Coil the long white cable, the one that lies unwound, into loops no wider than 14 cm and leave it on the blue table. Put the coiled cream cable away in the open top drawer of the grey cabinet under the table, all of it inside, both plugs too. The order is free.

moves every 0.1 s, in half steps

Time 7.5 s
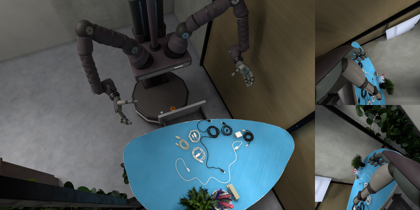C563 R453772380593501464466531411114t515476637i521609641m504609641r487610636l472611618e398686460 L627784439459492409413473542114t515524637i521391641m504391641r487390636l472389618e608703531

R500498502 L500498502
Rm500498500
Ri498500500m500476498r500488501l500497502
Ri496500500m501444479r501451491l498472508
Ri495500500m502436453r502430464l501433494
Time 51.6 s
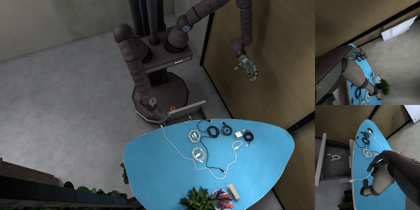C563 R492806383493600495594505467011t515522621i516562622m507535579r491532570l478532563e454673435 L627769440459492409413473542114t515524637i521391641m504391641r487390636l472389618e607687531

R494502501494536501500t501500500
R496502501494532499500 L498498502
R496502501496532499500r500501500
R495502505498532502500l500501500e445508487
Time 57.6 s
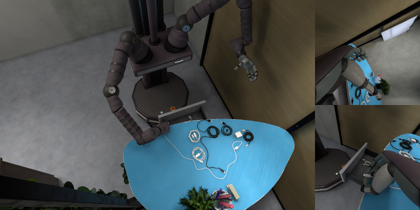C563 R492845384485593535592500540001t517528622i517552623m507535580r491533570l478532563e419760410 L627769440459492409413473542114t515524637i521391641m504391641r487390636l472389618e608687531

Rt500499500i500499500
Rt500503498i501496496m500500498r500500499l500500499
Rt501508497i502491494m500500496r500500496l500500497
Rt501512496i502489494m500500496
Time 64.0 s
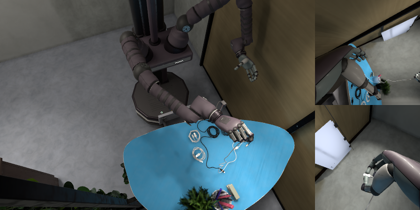C563 R586709311557544431532410469000t517530621i518550623m507538566r491536558l477536551e472717411 L627769440459492409413473542114t515524637i521391641m504391641r487390636l472389618e607687531

R519442521495500493500
R515450521497498495500
R506466515
R500482510498500498500
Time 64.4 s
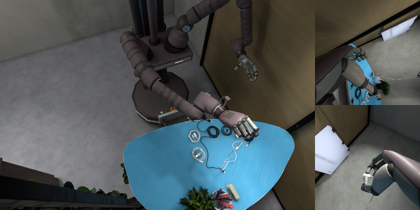C563 R589701314559541430529409471000t517530621i518550623m507538566r491536558l477536551e475716413 L627769440459492409413473542114t515524637i521391641m504391641r487390636l472389618e607687531

R499492506498500498500
hold
hold
R495498503
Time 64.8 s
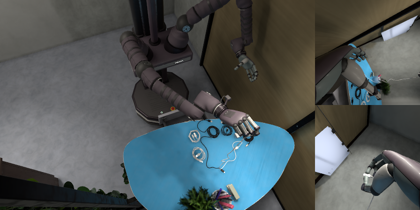C563 R589700314559540430529408472000t517530621i518550623m507538566r491536558l477536551e475716413 L627769440459492409413473542114t515524637i521391641m504391641r487390636l472389618e607687531

hold
hold
hold
hold
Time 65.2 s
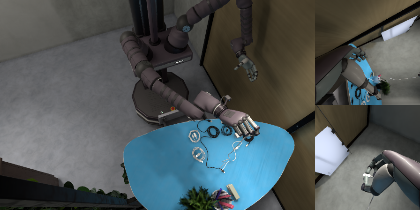C563 R589700314559540430529408472000t517530621i518550623m507538566r491536558l477536551e475715413 L627769440459492409413473542114t515524637i521391641m504391641r487390636l472389618e607687531

hold
hold
hold
hold
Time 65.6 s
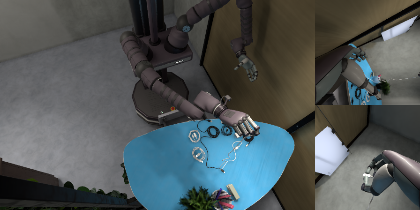C563 R589700314559540430529408472000t517530621i518550623m507538566r491536558l477536551e475715413 L627769440459492409413473542114t515524637i521391641m504391641r487390636l472389618e607687531

R502480512
R507460521498498498500
R513436533497496495500
R516422541495494493500
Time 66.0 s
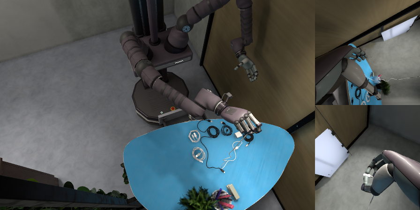C563 R591695317560539430528408473000t517530621i518550623m507538566r491536558l477536551e476713414 L627769440459492409413473542114t515524637i521391641m504391641r487390636l472389618e607687531

R517412547495494493500
R518408552495492495500
R517396559495492495500
R515382569493490495500
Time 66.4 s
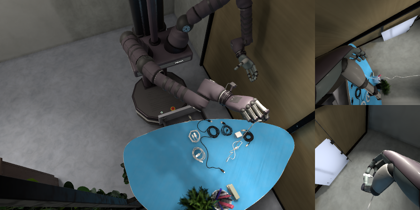C563 R594681324564535432526406477000t517530621i518550623m507538566r491536558l477536551e478708416 L627769440459492409413473542114t515524637i521391641m504391641r487390636l472389618e607687531

R508368576493490495500
R499362579492490497500
R483356576492492499500
R470354574492494501500
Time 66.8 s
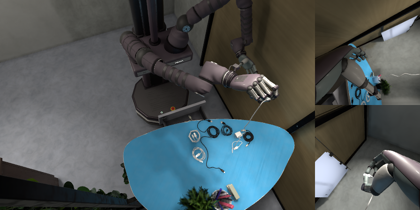C563 R596659336568531434526405482000t517530621i518550623m507538566r491536558l477536551e477698421 L627769440459492409413473542114t515524637i521391641m504391641r487390636l472389618e607687531

R458352570492496499500
R451354567492496499500
R436356558492500497500
R425360550492502499500
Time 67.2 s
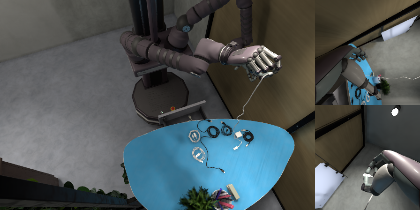C563 R589636346570528434525404486000t517530621i518550623m507538566r491536558l477536551e473686428 L627769440459492409413473542114t515524637i521391641m504391641r487390636l472389618e607687531

R414366543490504496500
R411374536490506496500e472454534
R414384530491508494500e475462530
R419394527491508492500e479468527
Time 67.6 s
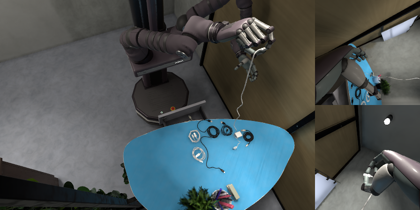C563 R576615352568523431523403491000t517530621i518550623m507538566r491536558l477536551e467677434 L627769440459492409413473542114t515524637i521391641m504391641r487390636l472389618e607687531

R422400528491508490500
R425404526492506489500
R422410520492508489500
R416424506493510491500
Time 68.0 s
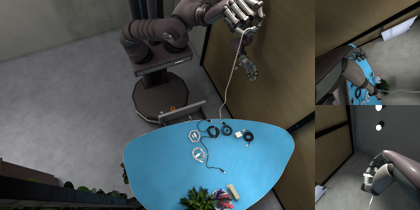C563 R565600356567516427518402494000t517530621i518550623m507538566r491536558l477536551e464673438 L627769440459492409413473542114t515524637i521391641m504391641r487390636l472389618e607687531

R410450481496514497500
R406478458500516502500
R405500440503520507500
R404512433505520507500
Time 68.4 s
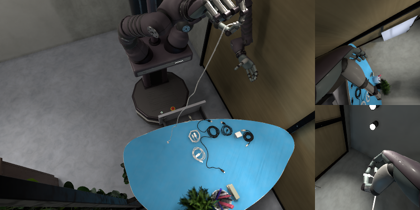C563 R550594350560515422517402494000t517530621i518550623m507538566r491536558l477536551e459671439 L627769440459492409413473542114t515524637i521391641m504391641r487390636l472389618e607687531

R404516432505520507500
R402516431503520505500
R404518430502520502500
R404518430502520500500
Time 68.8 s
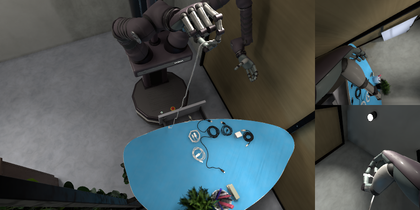C563 R535597339551519416519402490000t517530621i518550623m507538566r491536558l477536551e452671437 L627769440459492409413473542114t515524637i521391641m504391641r487390636l472389618e607687531

R410516432502520500500t502511496i501489495
R417514440500518500500
R433512452500514500500
R449508465498510498500
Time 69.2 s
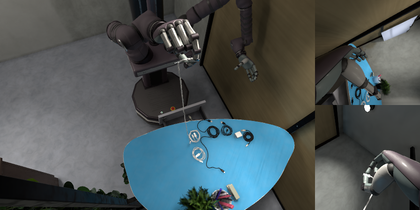C563 R521600328542519411518402487000t518530621i517550624m507538566r491536558l477536551e448672435 L627769440459492409413473542114t515524637i521391641m504391641r487390636l472389618e607687531

R467504480
R481502491500504500500
Ri502488493
R494498501500502500500
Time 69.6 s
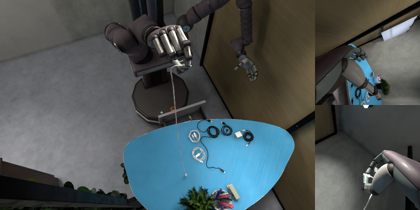C563 R517600325540519410517402487000t518530621i517550624m507538566r491536558l477536551e447673435 L627769440459492409413473542114t515524637i521391641m504391641r487390636l472389618e607687531

hold
hold
hold
hold
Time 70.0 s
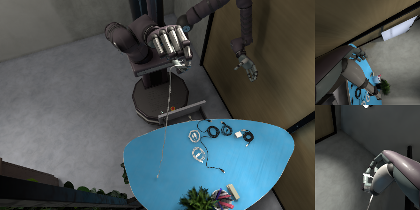C563 R517600325540519410517402487000t518530621i517550624m507538566r491536558l477536551e447673435 L627769440459492409413473542114t515524637i521391641m504391641r487390636l472389618e607687531

hold
hold
hold
hold
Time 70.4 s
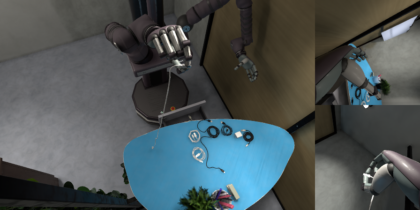C563 R517600325540519410517402487000t518530621i517550624m507538566r491536558l477536551e448673435 L627769440459492409413473542114t515524637i521391641m504391641r487390636l472389618e607687531

hold
hold
Rt500510496i503488492
hold
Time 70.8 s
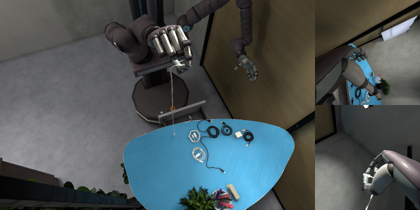C563 R517600325540519410517402487000t518530621i518550624m507538566r491536558l477536551e448673435 L627769440459492409413473542114t515524637i521391641m504391641r487390636l472389618e607687531

hold
hold
hold
hold
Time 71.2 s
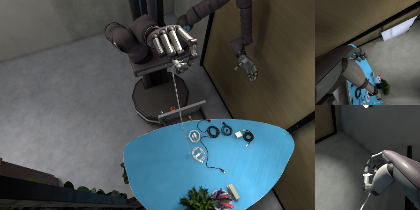C563 R517600325540519410517402487000t516531621i523549623m507538566r491536558l477536551e448673435 L627769440459492409413473542114t515524637i521391641m504391641r487390636l472389618e607687531

hold
hold
hold
Rt503510496i496488492
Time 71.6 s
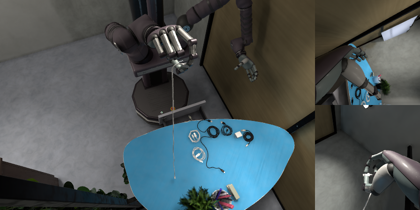C563 R517600325540519410517402487000t516531621i523549623m507538566r491536558l477536551e448673435 L627769440459492409413473542114t515524637i521391641m504391641r487390636l472389618e607687531

hold
hold
Rt505510497i494488492
hold
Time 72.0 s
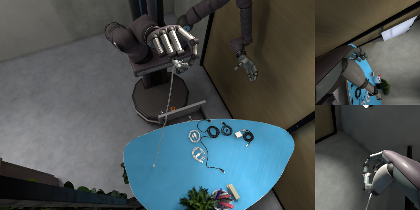C563 R517600325540519410517402487000t516531621i523550623m507538566r491536558l477536551e448673435 L627769440459492409413473542114t515524637i521391641m504391641r487390636l472389618e607687531

hold
Ri502489494
hold
hold
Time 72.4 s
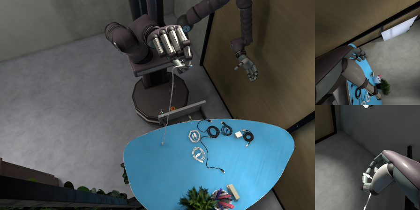C563 R517600325540519410517402487000t521530622i517550623m507538566r491536558l477536551e448673435 L627769440459492409413473542114t515524637i521391641m504391641r487390636l472389618e607687531

hold
hold
hold
Rt499511495i502489493
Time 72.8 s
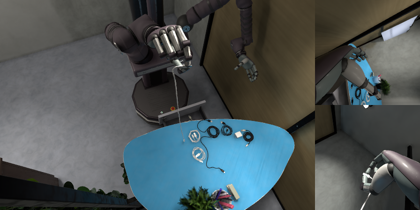C563 R517600325540519410517402487000t521530622i517550623m507538566r491536558l477536551e448673435 L627769440459492409413473542114t515524637i521391641m504391641r487390636l472389618e607687531

hold
hold
hold
hold
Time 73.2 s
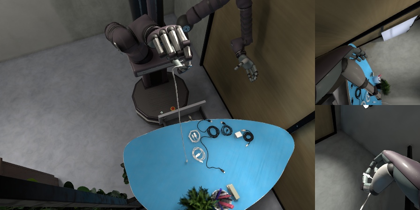C563 R517600325540519410517402487000t520530621i517550623m507538566r491536558l477536551e448673435 L627769440459492409413473542114t515524637i521391641m504391641r487390636l472389618e607687531

hold
hold
Rt498511496
hold
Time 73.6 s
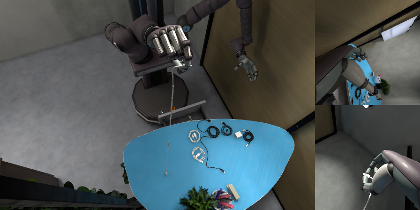C563 R517600325540519410517402487000t520530621i517550623m507538566r491536558l477536551e448673435 L627769440459492409413473542114t515524637i521391641m504391641r487390636l472389618e607687531

hold
hold
hold
hold
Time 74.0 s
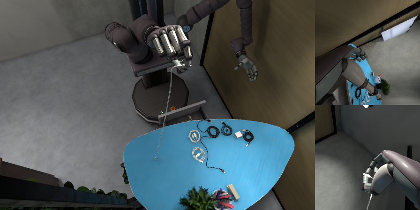C563 R517600325540519410517402487000t518530621i517550623m507538566r491536558l477536551e448673435 L627769440459492409413473542114t515524637i521391641m504391641r487390636l472389618e607687531

hold
hold
hold
hold
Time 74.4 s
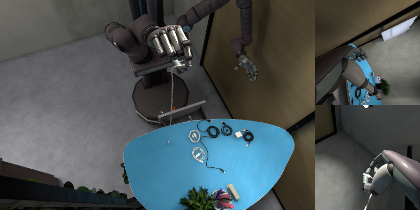C563 R517600325540519410517402487000t518530621i517550623m507538566r491536558l477536551e448673435 L627769440459492409413473542114t515524637i521391641m504391641r487390636l472389618e607687531

hold
hold
hold
Rt499510496i502488492
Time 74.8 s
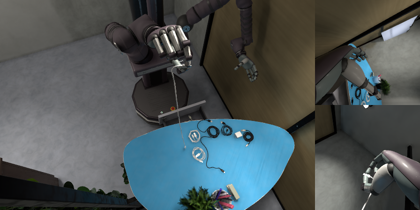C563 R517600325540519410517402487000t518530621i517550623m507538566r491536558l477536551e448673435 L627769440459492409413473542114t515524637i521391641m504391641r487390636l472389618e607687531

hold
hold
hold
hold
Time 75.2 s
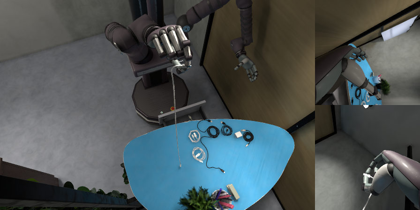C563 R517600325540519410517402487000t517530621i517550623m507538566r491536558l477536551e448673435 L627769440459492409413473542114t515524637i521391641m504391641r487390636l472389618e607687531

hold
hold
hold
hold
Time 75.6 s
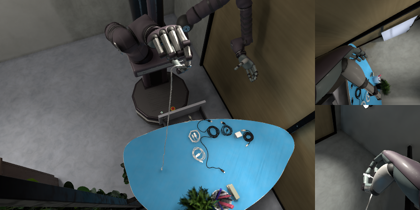C563 R517600325540519410517402487000t517530621i517550623m507538566r491536558l477536551e448673435 L627769440459492409413473542114t515524637i521391641m504391641r487390636l472389618e607687531

hold
hold
hold
hold
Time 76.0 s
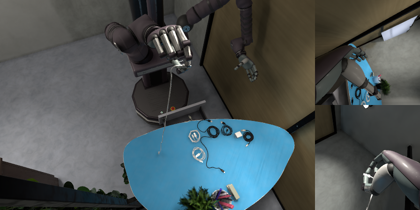C563 R517600325540519410517402487000t517530621i517550623m507538566r491536558l477536551e448673435 L627769440459492409413473542114t515524637i521391641m504391641r487390636l472389618e607687531

hold
hold
hold
hold
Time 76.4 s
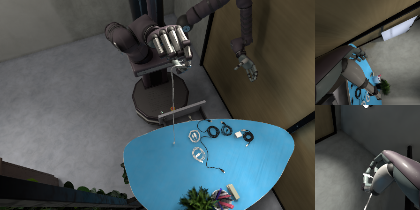C563 R517600325540519410517402487000t517530621i517550623m507538566r491536558l477536551e448673435 L627769440459492409413473542114t515524637i521391641m504391641r487390636l472389618e607687531

hold
hold
hold
hold
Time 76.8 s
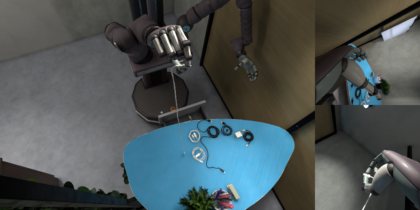C563 R517600325540519410517402487000t517530621i517550623m507538566r491536558l477536551e448673435 L627769440459492409413473542114t515524637i521391641m504391641r487390636l472389618e607687531

hold
hold
hold
hold
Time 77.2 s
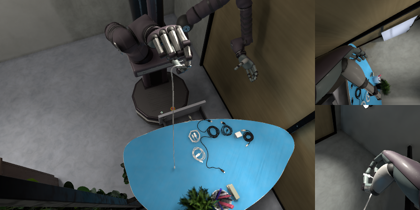C563 R517600325540519410517402487000t517530621i517550623m507538566r491536558l477536551e448673435 L627769440459492409413473542114t515524637i521391641m504391641r487390636l472389618e607687531

hold
hold
hold
hold
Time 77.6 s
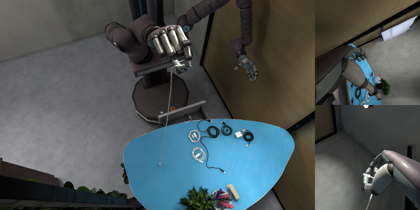C563 R517600325540519410517402487000t517530621i517550623m507538566r491536558l477536551e448673435 L627769440459492409413473542114t515524637i521391641m504391641r487390636l472389618e607687531

hold
hold
hold
hold
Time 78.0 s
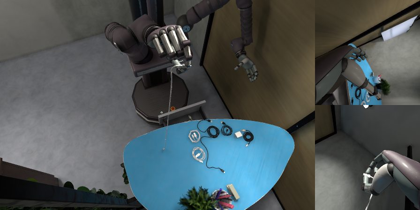C563 R517600325540519410517402487000t517530621i517550623m507538566r491536558l477536551e448673435 L627769440459492409413473542114t515524637i521391641m504391641r487390636l472389618e607687531

hold
hold
Rt499510496i503487491
hold
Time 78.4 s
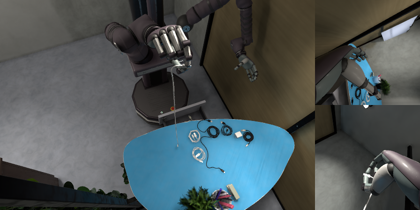C563 R517600325540519410517402487000t517530621i517550623m507538566r491536558l477536551e448673435 L627769440459492409413473542114t515524637i521391641m504391641r487390636l472389618e607687531

hold
hold
hold
hold
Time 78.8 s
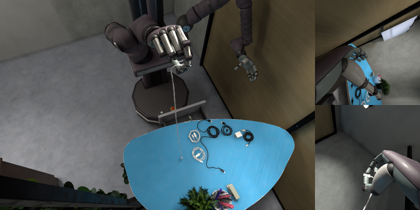C563 R517600325540519410517402487000t516530621i517550623m507538566r491536558l477536551e448673435 L627769440459492409413473542114t515524637i521391641m504391641r487390636l472389618e607687531

hold
hold
hold
hold
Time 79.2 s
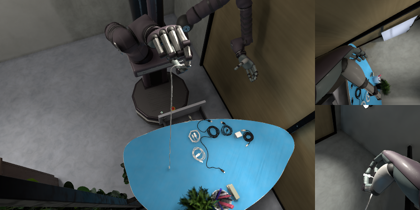C563 R517600325540519410517402487000t516530621i517550623m507538566r491536558l477536551e448673435 L627769440459492409413473542114t515524637i521391641m504391641r487390636l472389618e607687531

hold
hold
hold
hold
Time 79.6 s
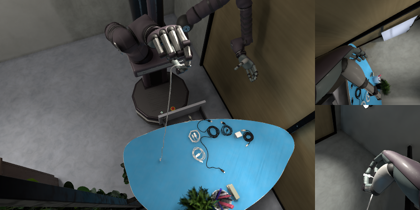C563 R517600325540519410517402487000t516530621i517550623m507538566r491536558l477536551e448673435 L627769440459492409413473542114t515524637i521391641m504391641r487390636l472389618e607687531

hold
hold
hold
hold
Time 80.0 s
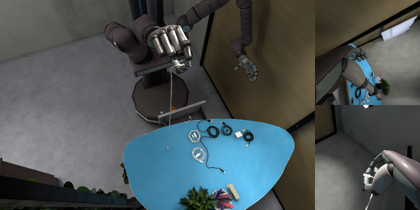C563 R517600325540519410517402487000t516530621i517550623m507538566r491536558l477536551e448673435 L627769440459492409413473542114t515524637i521391641m504391641r487390636l472389618e607687531

hold
hold
hold
hold
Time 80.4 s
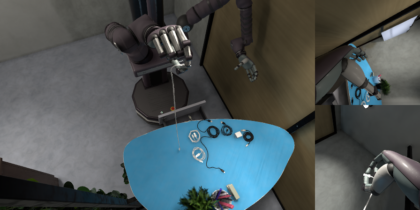C563 R517600325540519410517402487000t516530621i517550623m507538566r491536558l477536551e448673435 L627769440459492409413473542114t515524637i521391641m504391641r487390636l472389618e607687531

hold
hold
hold
hold
